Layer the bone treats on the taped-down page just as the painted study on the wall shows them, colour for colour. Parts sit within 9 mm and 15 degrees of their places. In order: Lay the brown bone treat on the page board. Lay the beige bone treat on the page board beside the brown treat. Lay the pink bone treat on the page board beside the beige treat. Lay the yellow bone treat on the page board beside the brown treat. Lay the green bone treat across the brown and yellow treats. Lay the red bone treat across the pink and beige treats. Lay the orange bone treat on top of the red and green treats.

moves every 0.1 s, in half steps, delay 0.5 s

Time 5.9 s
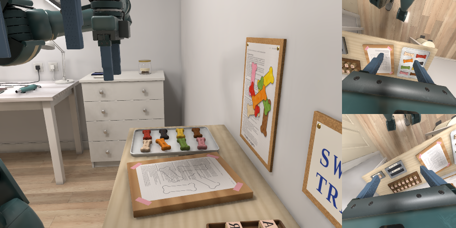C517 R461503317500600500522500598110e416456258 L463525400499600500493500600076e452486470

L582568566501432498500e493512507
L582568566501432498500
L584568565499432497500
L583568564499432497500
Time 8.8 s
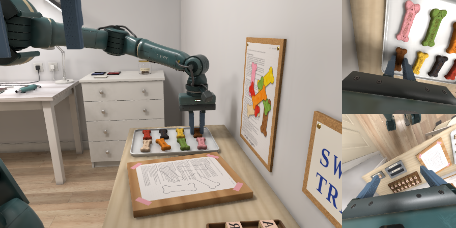C517 R461503317500600500522500598110e416456258 L515578443500600500400500496019e449505473

L499482497
L498466485500508500500
L494456465500518500500
L488466433500534500500e516486486
L480484405499550502500e526490474
L476496388499558502500
L475500382500562500500
L475500382500562500500
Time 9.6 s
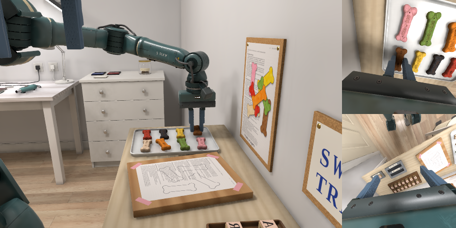C517 R461503317500600500522500598110e416456258 L514574441500600500400500498019e449504473

L475500382500562500500
L475500382500562500500
L475500382500562500500
L476500381500560500500
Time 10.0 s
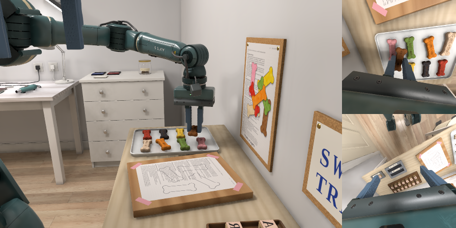C517 R461503317499600500522500598110e416457258 L511569422500600500405500532019e453502468

L476500384500560500500
L477500391500556500500
L479498406498550499500
L486498437498534499500
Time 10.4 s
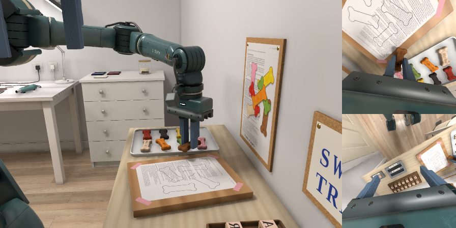C517 R461503317500600500522500598110e416457258 L505570397500600500430500572019e462504456

L492500467500518500500
L499500487500506500500
hold
hold
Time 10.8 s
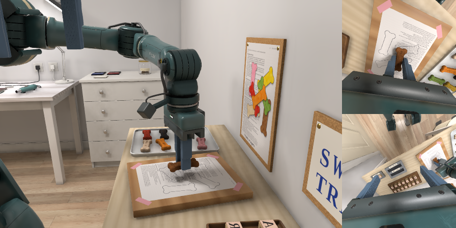C517 R461503317500600500522500598110e416457258 L500570371500600500469500595019e468505438

hold
L500510500
L500520500
L500524500
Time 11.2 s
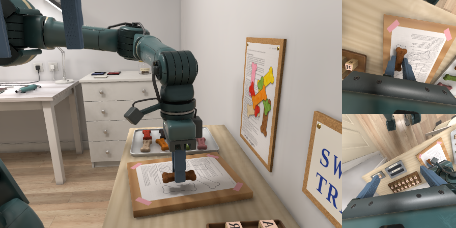C517 R461503317500600500522500598110e416457258 L498569362500600500486500599019e470505430

L500522500
L500516500
L500510500
hold
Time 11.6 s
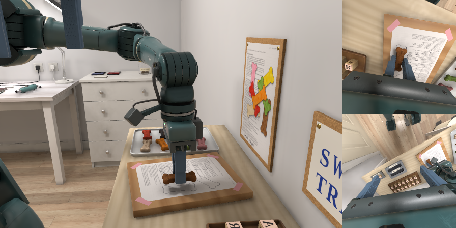C517 R461503317500600500522500598110e416457258 L498571362500600500486500599019e470506430

hold
hold
hold
L500500500500500500510
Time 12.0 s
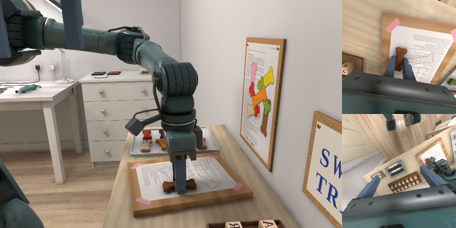C517 R461503317500600500522500598110e416457258 L499575362500600500485500599019e470508430

L500498500500500500509
L500492500
L499484502
L498476506500496500500
L496472514500488500500
L486480541500470500500e495482542
L475492569499452502507
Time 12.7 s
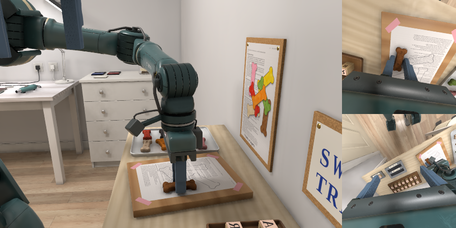C517 R461503317500600500522500598110e416457258 L498575362500600499486501599028e470508430

L466500592499438502500
L461502603499428502500
L459500606499424502500
L459500606502424501500
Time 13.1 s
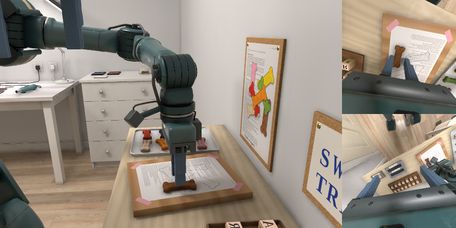C517 R461503317500600500522500598110e416457258 L498570364500600499481501598028e470506432

L460502609502424501500
L461502608499424502500
L463502600499430502500
L466502587502438501500
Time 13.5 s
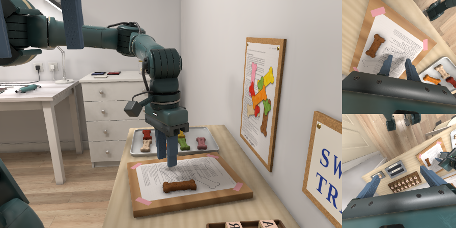C517 R461503317500600500522500598110e416457258 L490569385500600499435501576035e461504457

L477502559502458501500
L488502530502478501500
L495502511500492500500
L501500503500498500500
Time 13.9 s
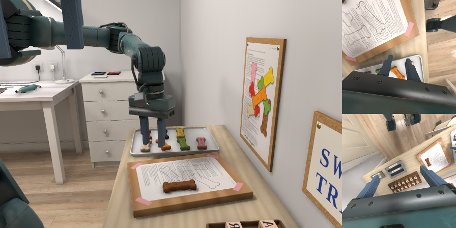C517 R461503317499600500522500598110e416457258 L481569408500600499404500529035e446503476

L500500500
hold
L500502500
L498514499
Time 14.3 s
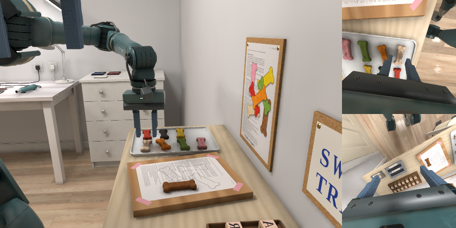C517 R461503317500600500522500598110e416457258 L476570419500600500400500502035e438502482

L498528496
L499534497499498502500
L500532500
L500522500500500500500
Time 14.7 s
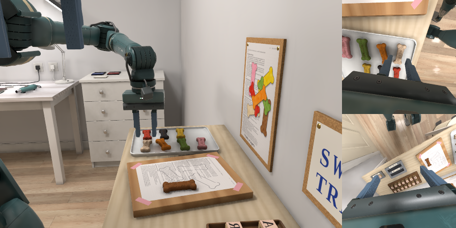C517 R461503317500600500522500598110e416457258 L476570419500600500400500502035e438502482

L500510500501500498480
L500504500
hold
hold
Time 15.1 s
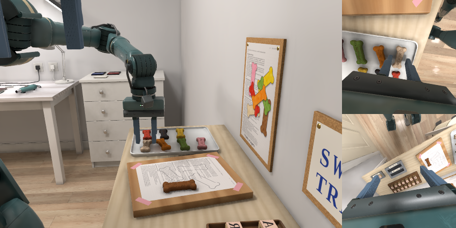C517 R461503317500600500522500598110e416457258 L476576419499600500400499501035e439503481

L500500500
hold
L500500500500500500495
hold
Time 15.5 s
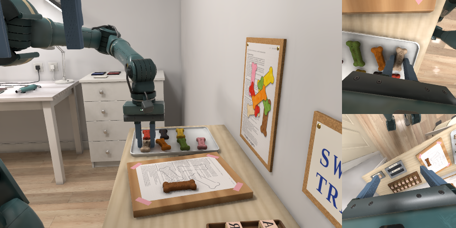C517 R461503317500600500522500598110e416457258 L476578419500600500400500501021e439504481

hold
L500492500
L501480498
L506466487500496500500e510482495
L511458471500490500500e521488485
L521468447500480500500e543496466
L531486425501470503500e561508444
L537494412500466500500e567514427
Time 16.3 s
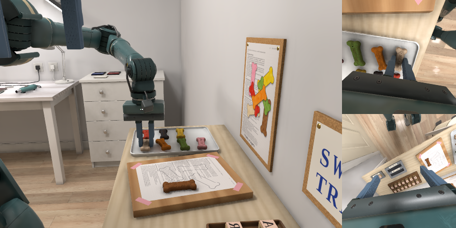C517 R461503317500600500522500598110e416457258 L476576419500600500400500501019e439504481

L537500407500466500500e562514423
L537502407498466499500e557510420
L539498409499464497500
L534498415501466498500
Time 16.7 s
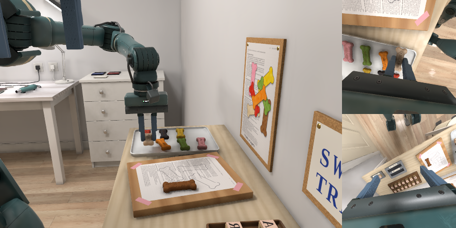C517 R461503317499600500522500598110e416457258 L480569408499600500401499486019e448503474

L531500425500472500500
L520502449498480499500
L512502474498490499500
L504500490
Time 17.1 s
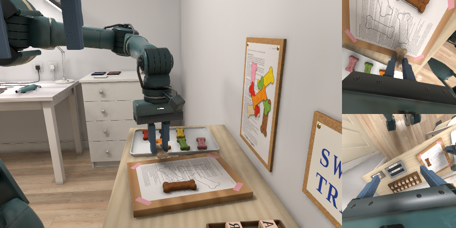C517 R461503317499600500522500598110e416457258 L488570391499600500407499464019e458505461

hold
L500500500500500500500
hold
hold
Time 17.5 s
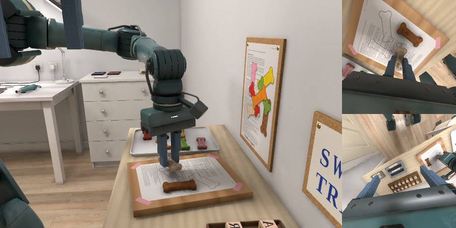C517 R461503317500600500522500598110e416457258 L494570376499600500415499447019e466507445

L499510502
L499520502502500501500
L499524502
L500522500
L500516500
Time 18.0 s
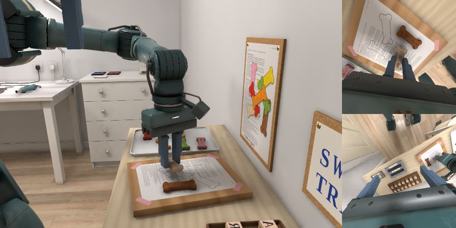C517 R461503317500600500522500598110e416457258 L494570376499600500415499447019e466507444

L500510500
hold
hold
L500504500500500500500
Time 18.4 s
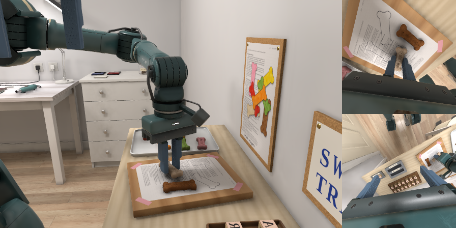C517 R461503317500600500522500598110e416457258 L494574376499600501415499447019e466509444

hold
L500504500500500500510
L500504500500500500509
L500502500
L500492500
L500482500
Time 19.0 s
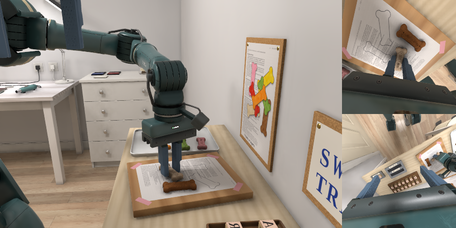C517 R461503317500600500522500598110e416457258 L494575376499600500415499447019e466509444

L503472507500502500500
L510468518500506500500
L523478543500516500500
L535492569500526500507
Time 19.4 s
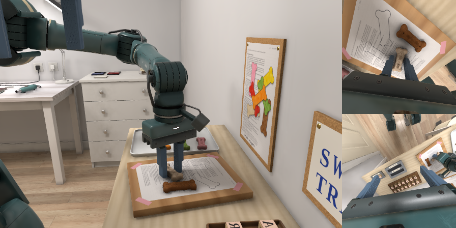C517 R461503317499600500522500598110e416457258 L494575376499600501415499447028e466509444

L547500591500534500500
L553500604500538500500
L553500607502540501500
L553500604502540501500
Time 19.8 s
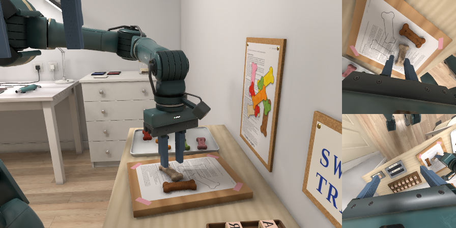C517 R461503317500600500522500598110e416457258 L495570379499600500413499450028e466507446

L548502596500538500500
L541502585500534500500
L529502559500524500500
L516500531501512498500
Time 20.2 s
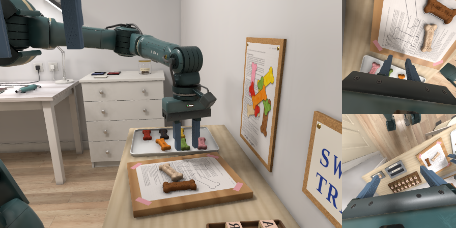C517 R461503317500600500522500598110e416457258 L507569402499600500403499477035e460505458

L505500510501506498500
hold
L500500500
hold
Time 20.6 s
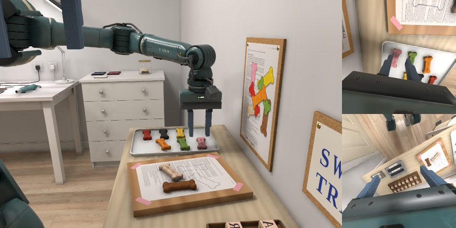C517 R461503317500600500522500598110e416457258 L515570420499600500400499501035e457504464

L500502500
L500514500
L502530501502498501500
L502536501
L500534500500500500500
L500524500
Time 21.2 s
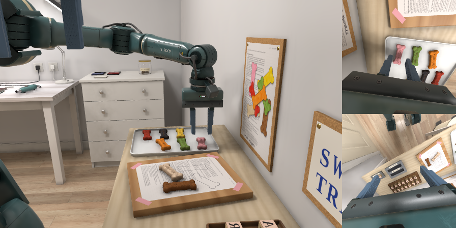C517 R461503317500600500522500598110e416457258 L516570422499600500400499504035e456504464

L498512499500500500480
L500504500
L500502500
hold
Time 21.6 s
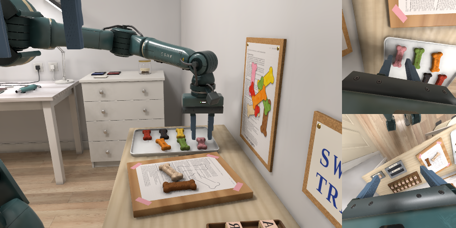C517 R461503317500600500522500598110e416457258 L516576422499600501400499503035e457507463

hold
hold
L500502500500500500495
hold
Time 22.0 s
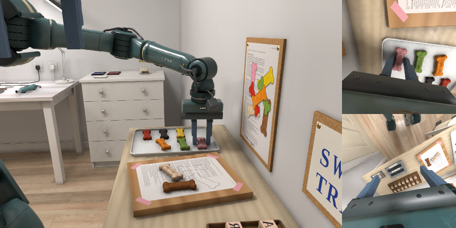C517 R461503317500600500522500598110e416457258 L516578422499600501400499503024e457507462

hold
L500492500
L498480499500502500500
L498464492500510500500e501478503
L496456481500520500500
L491466461500538500500
L486484444499556502500
L485494434499566502500
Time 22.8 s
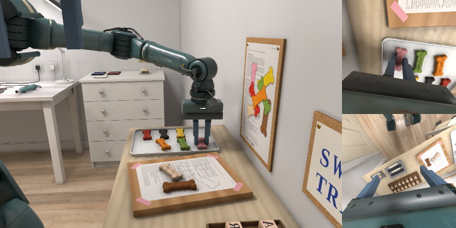C517 R461503317500600500522500598110e416457258 L516577422499600501400499503019e457507463

L483498433500568500500
L483500433500568500500
L483500433499570502500
L483500433499570502500
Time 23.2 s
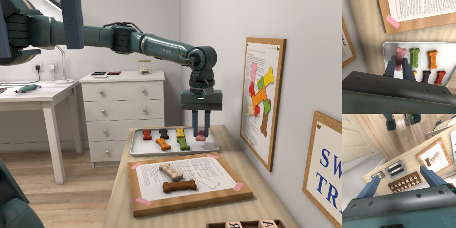C517 R461503317500600500522500598110e416456258 L514570416499600501403499525019e458503461

L483502433500568500500
L484502435500564500500
L486502444500558500500
L490502463500538500500
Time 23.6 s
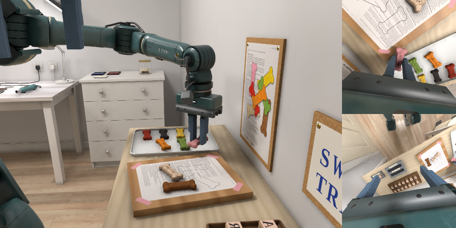C517 R461503317500600500522500598110e416456258 L511569401499600501428499570019e462504454

L495504482500520500500
L499502494
hold
L500500500500500500500
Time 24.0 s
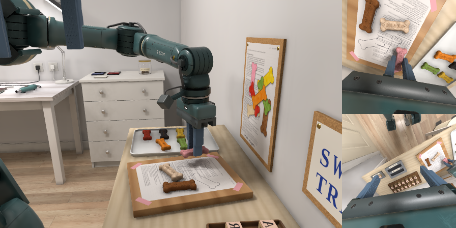C517 R461503317500600500522500598110e416456258 L508569388499600501466499594019e465504447

hold
L500502500
L500510500
L501518498498500499500
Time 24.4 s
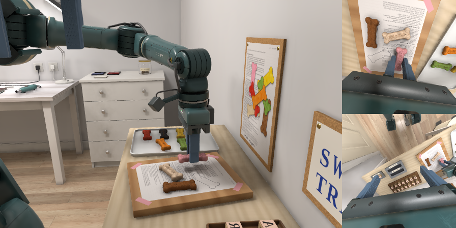C517 R461503317500600500522500598110e416456258 L507570383499600501485499599019e467505444

L499522497
L500522500
L500516500
L500510500
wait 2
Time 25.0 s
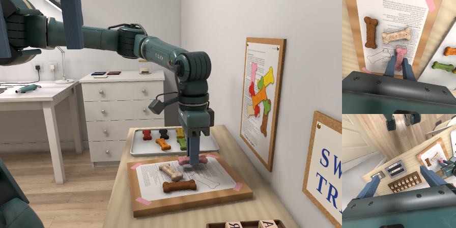C517 R461503317500600500522500598110e416456258 L507572383499600500485500599019e466506444

hold
L500504500500500500510
L500502500500500500509
L500494500
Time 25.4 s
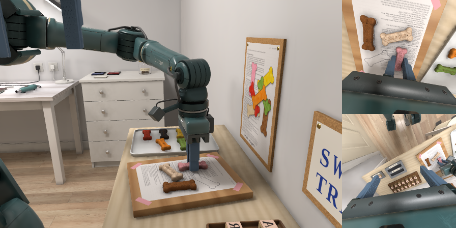C517 R461503317500600500522500598110e416456258 L507575383500600500485500599019e466507443

L500484500
L498472506500496500500
L498468518500486500500
L497478546500468500500
L495492572500448500507
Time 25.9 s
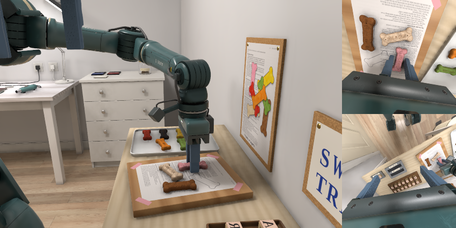C517 R461503317500600500522500598110e416456258 L507576383500600500485500599028e466507443

L492500592500434500500
L491500601500426500500e459490576
L490500605499424502500e457486572
L490500605497422501500e452490569
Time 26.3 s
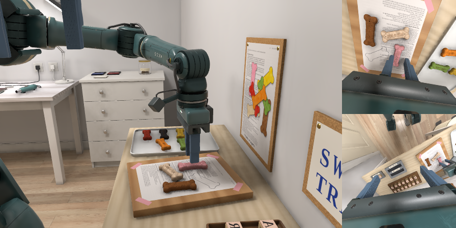C517 R461503317500600500522500598110e416456258 L506569388500600500473500596028e465505448

L489500607500422500500
L490500605500424500500
L490502598500430500500
L493502583500438500500
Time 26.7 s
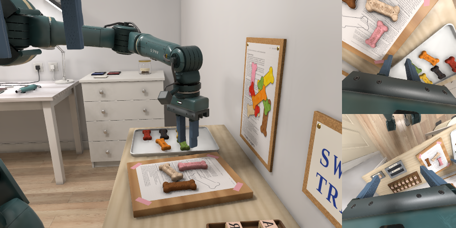C517 R461503317499600500522500598110e416457258 L504569409500600500428500569035e456503464

L495502556500456500500
L497502531500478500500
L499502513502492501500
hold
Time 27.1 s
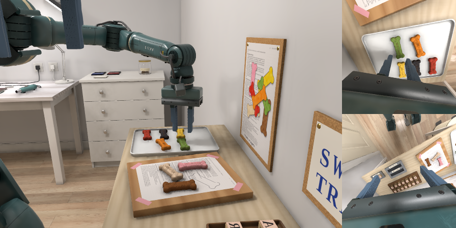C517 R461503317500600500522500598110e416457258 L502569431500600500402500519035e445502477

hold
hold
L501514498
L503528499
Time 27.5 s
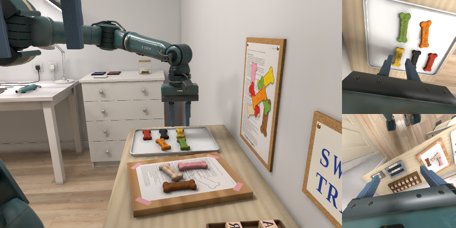C517 R461503317500600500522500598110e416457258 L501570440500600500400500497035e441501481

L502536501
L500534500
L498522499
L500510500498500499480
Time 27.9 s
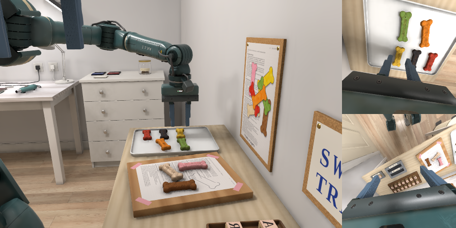C517 R461503317500600500522500598110e416457258 L501571440499600500400499497035e441502480

L500506500
hold
hold
hold
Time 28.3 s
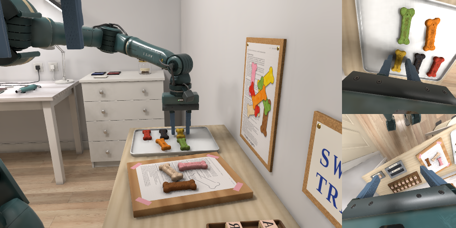C517 R461503317500600500522500598110e416457258 L501577440499600500400499497035e442504479

L500492500
L501480498500500500495
L503464483500496500500
L506456464500488500500
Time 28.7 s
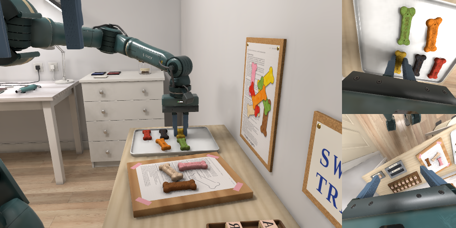C517 R461503317500600500522500598110e416457258 L501578440500600500400500497019e442504479

L512466429500478500500
L515484398500470500500
L519494380500464500500e564504432
L521498374500462500500e567502419
L521500374498462499500
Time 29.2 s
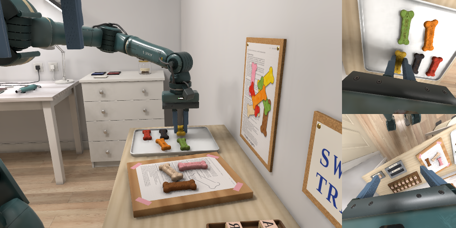C517 R461503317500600500522500598110e416457258 L502573437500600499400500495019e443502479

L521500374498462499500
L521498374498462499500
L518500374501462498500
L517500383501464498500
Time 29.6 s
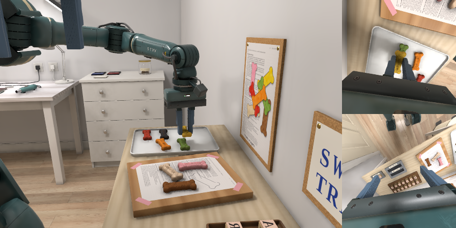C517 R461503317500600500522500598110e416456258 L505569418499600500403499475019e452503469

L516500396498468499500
L510502431498478499500
L505502465498488499500
L503502488
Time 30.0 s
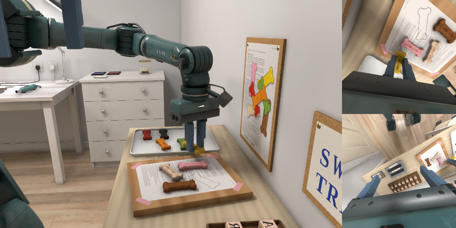C517 R461503317500600500522500598110e416457258 L510569387499600500416499445019e467506443

hold
L500500500
hold
L500500500
